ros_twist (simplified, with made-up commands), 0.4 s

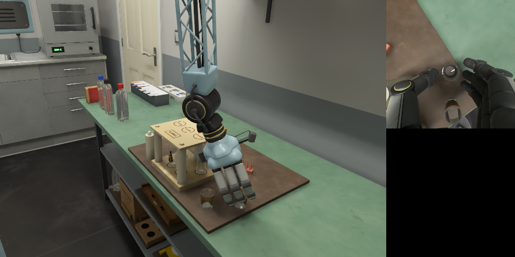R 436 -579 73, 18 -38 -91, -84 -54 6, 53, tips 0 -39 176, 30 37 178, 0 37 178, -30 36 178. Base. Camera -187 -835 550, 76 51 -40, 57 -82 2

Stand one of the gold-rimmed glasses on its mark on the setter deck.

twist: {linear: {x: 0.005, y: -0.010, z: -0.022}, angular: {x: 0.00, y: 0.00, z: 0.00}}
gripper: {position: 0.054}
thumb: {thumb_x: 0.000, thumb_y: 0.000, thumb_z: 0.000}
index: {index_x: 0.000, index_y: 0.000, index_z: 0.000}
middle: {middle_x: 0.000, middle_y: 0.000, middle_z: 0.000}
ring: {ring_x: 0.000, ring_y: 0.000, ring_z: 0.000}
cmd_vel: {linear: {x: 0.000, y: 0.000}, angular: {z: 0.000}}
